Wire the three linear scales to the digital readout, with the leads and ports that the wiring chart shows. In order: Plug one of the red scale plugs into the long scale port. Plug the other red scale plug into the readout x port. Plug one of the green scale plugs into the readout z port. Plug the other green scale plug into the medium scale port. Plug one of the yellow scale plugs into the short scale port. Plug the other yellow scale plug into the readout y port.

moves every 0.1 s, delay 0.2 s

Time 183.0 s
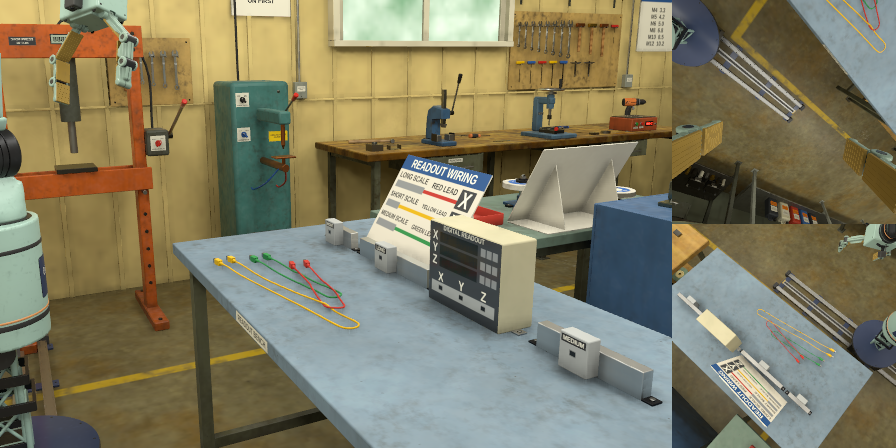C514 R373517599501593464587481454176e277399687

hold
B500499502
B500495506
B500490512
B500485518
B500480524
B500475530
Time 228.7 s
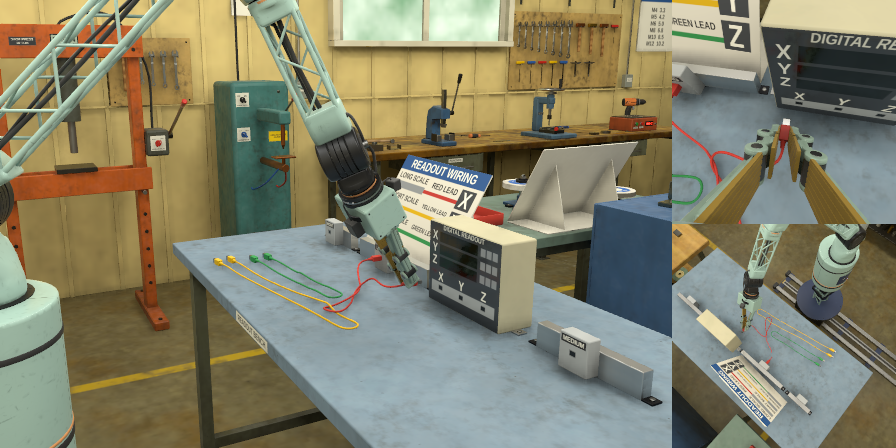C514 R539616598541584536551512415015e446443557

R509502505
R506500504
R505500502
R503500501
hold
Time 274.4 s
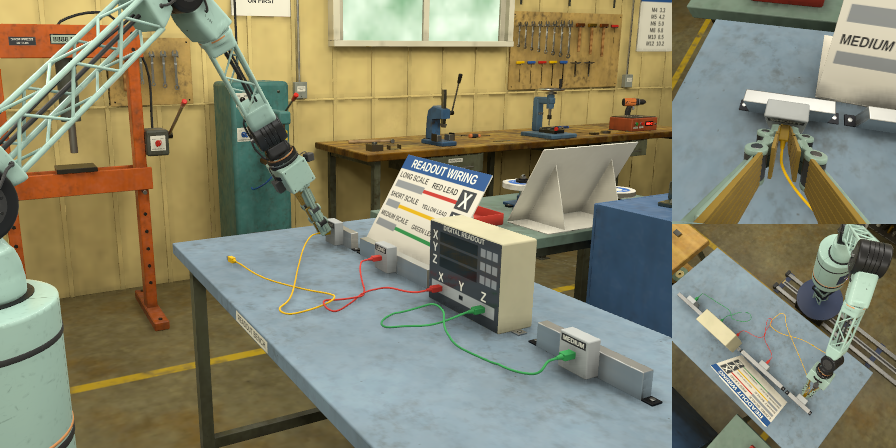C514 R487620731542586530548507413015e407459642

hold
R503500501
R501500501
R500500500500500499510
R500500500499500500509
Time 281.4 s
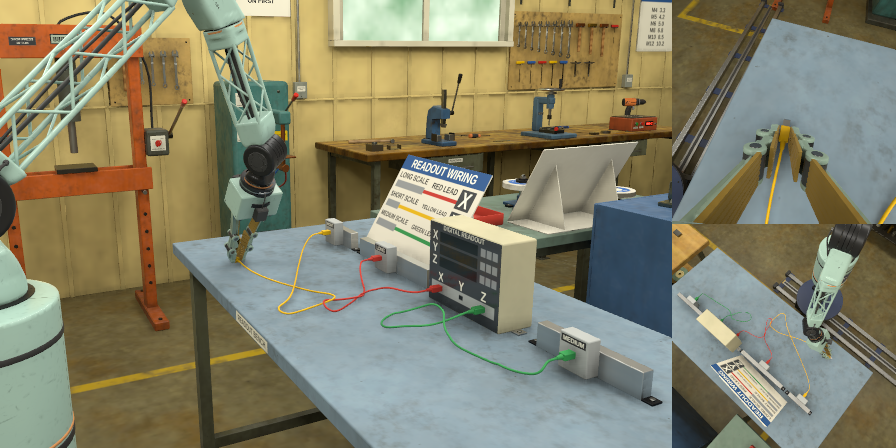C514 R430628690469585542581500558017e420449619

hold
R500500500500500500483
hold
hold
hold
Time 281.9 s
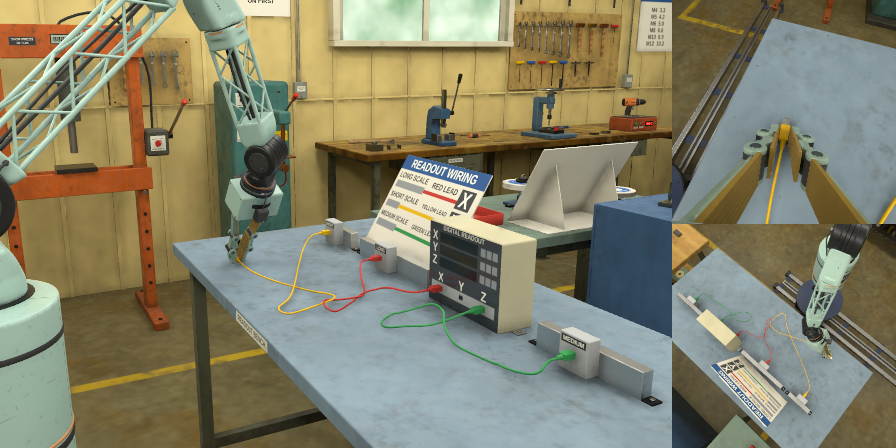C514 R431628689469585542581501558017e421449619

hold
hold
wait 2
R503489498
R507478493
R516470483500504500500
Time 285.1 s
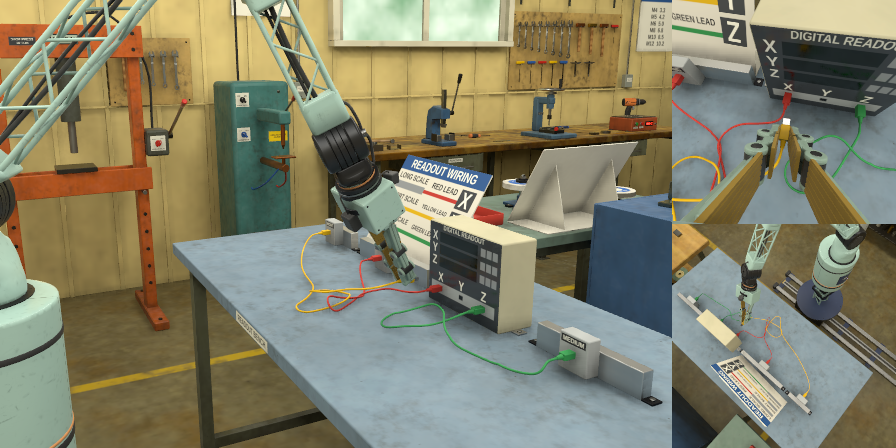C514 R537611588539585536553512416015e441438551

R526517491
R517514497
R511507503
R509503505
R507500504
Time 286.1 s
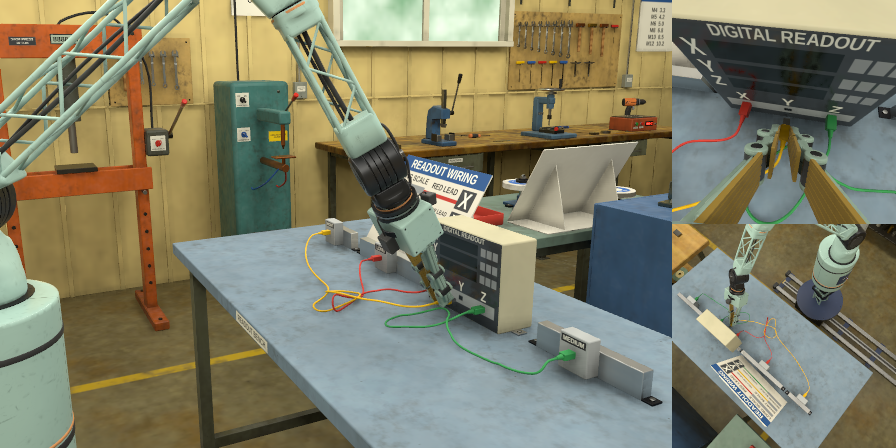C514 R553620582541585534550510414015e454450548

hold
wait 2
R502500501
R504500503500501500500
R505500504
R505500504499501500500
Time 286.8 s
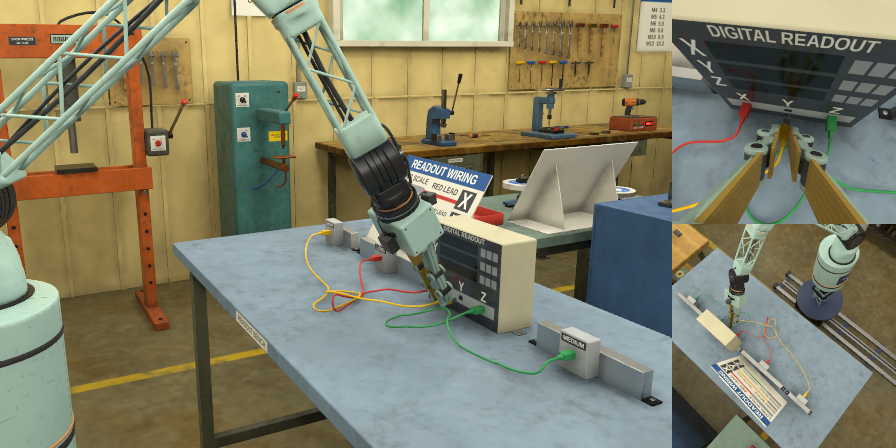C514 R554620582541585534550510414015e454450548

R505500503
R506500503
R506500502500500499500
R506500503
R506500503
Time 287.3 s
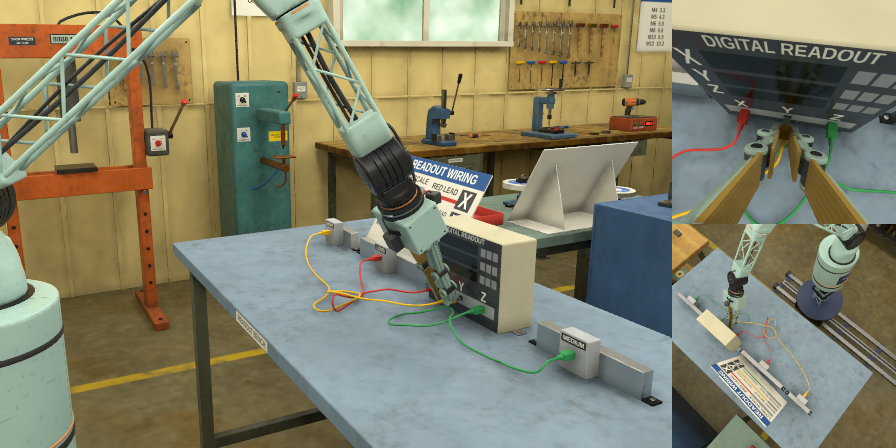C514 R557620584541585533549510413015e455451550

R505499503
R506499503
R507499503
R507500503
R507501503
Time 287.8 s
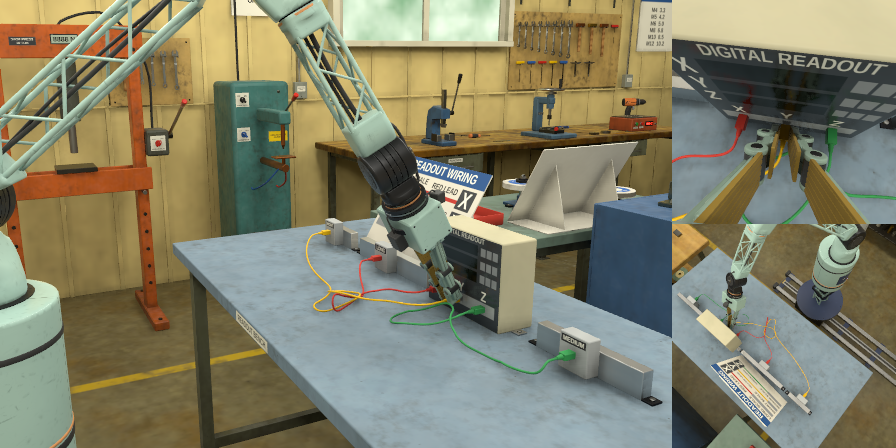C514 R558620585541585533549509413015e455452550

R508500504
R509499505
R507500504
R506501503
R504500502
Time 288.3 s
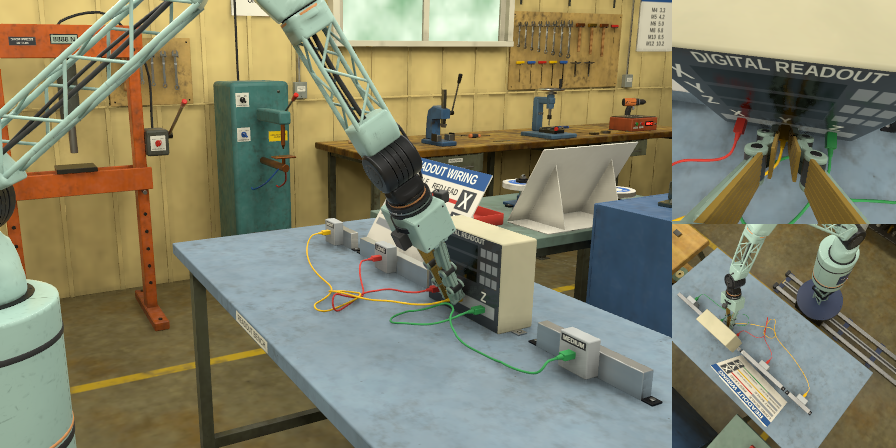C514 R560620586540586532549509413015e456453551

R503500501
hold
hold
hold
R501500501
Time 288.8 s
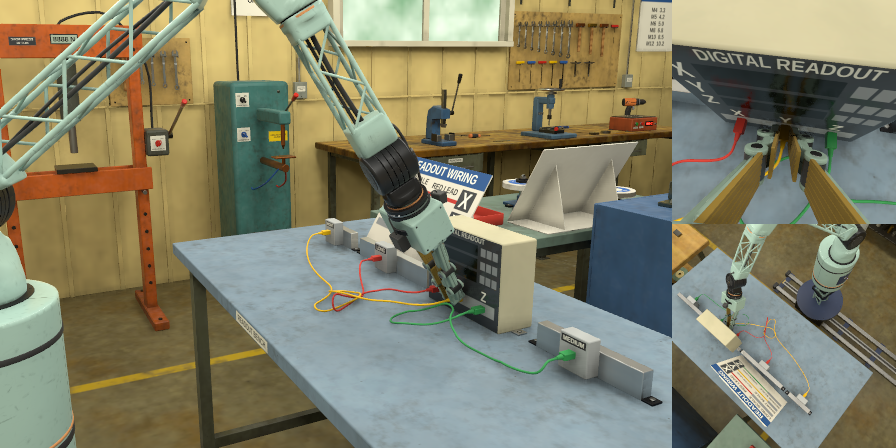C514 R560620586542585533549509413015e456453551

R500500501501500499511
hold
hold
hold
hold
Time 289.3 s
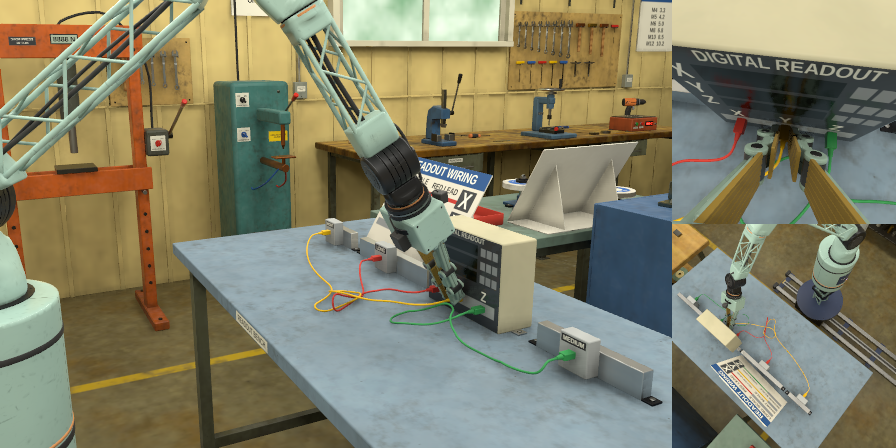C514 R560620586541585533549510413018e456453551

hold
R499499499
R497493497
R495487496500500500534
R492482494
R489481493
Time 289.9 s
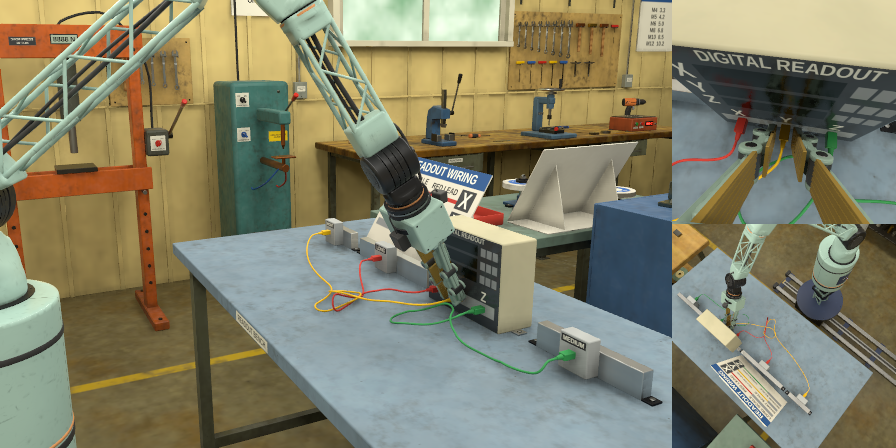C514 R560619586541585533549510414026e455452550

R484475490499501500500
R478469487498501500500
R473464486497502499500
R470463485496502499500
R468463486496502500500
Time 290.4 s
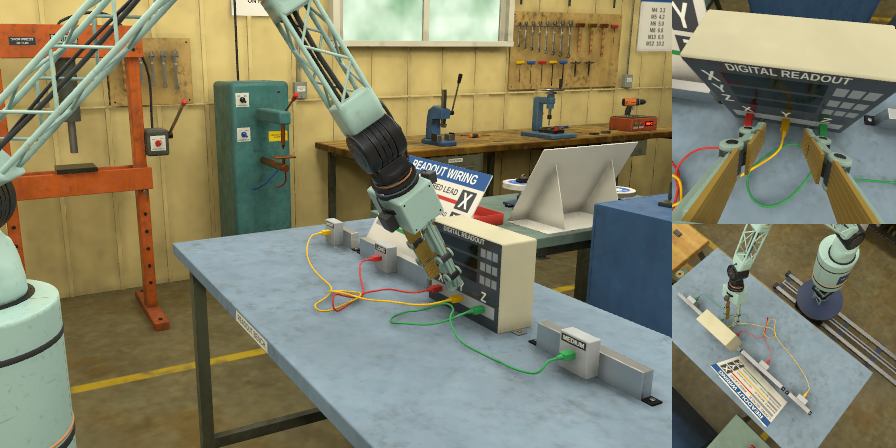C514 R553607581543585532549508413060e445442548

R468463486496502500500
R472467487496502500500
R478473491496501500500
R487482494
R492488497
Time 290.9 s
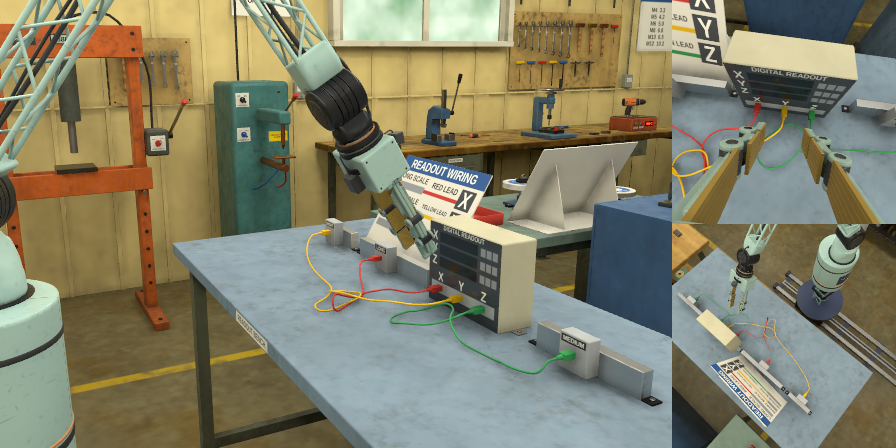C514 R538587574547585525545502411060e424425546

hold
R499499500
hold
hold
hold
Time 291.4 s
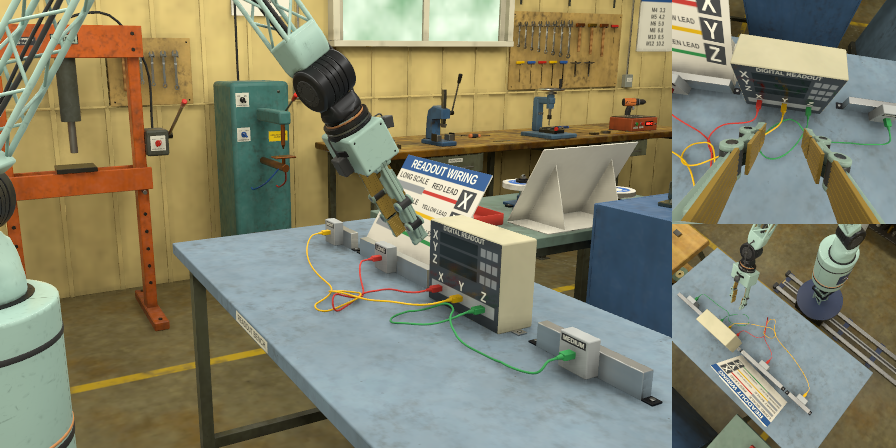C514 R534582573546585523545500411060e417421545

hold
hold
hold
hold
hold
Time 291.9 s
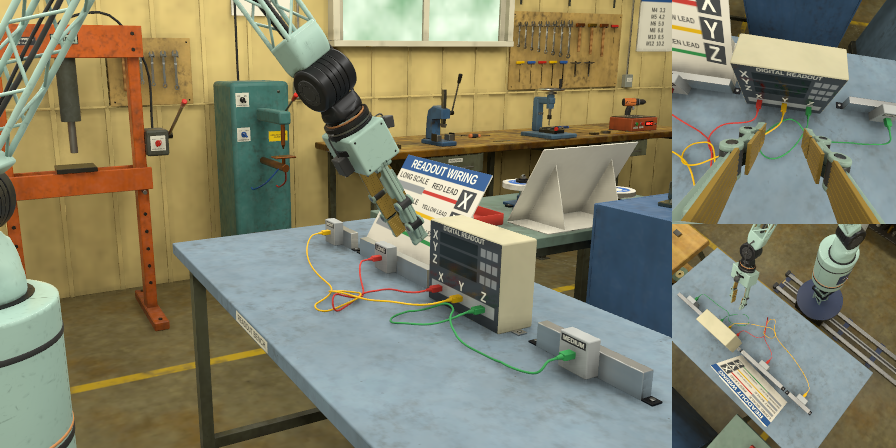C514 R534582573546586523545500411060e418421545

hold
hold
hold
hold
hold
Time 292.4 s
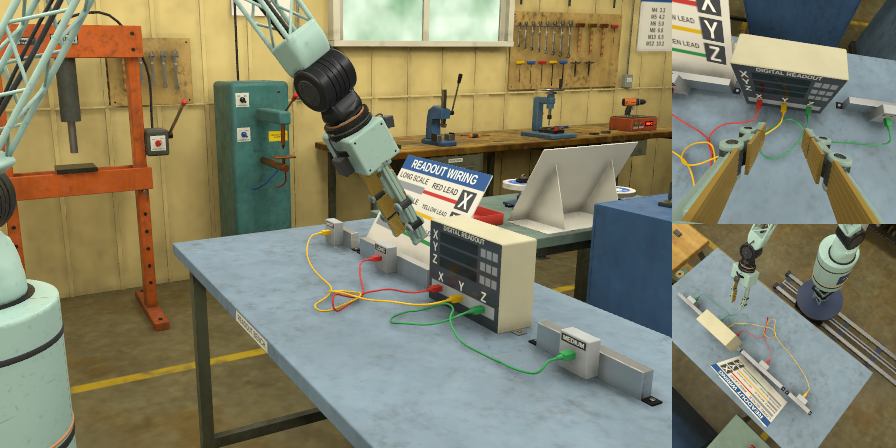C514 R534582573546586523545500411060e418421545

done
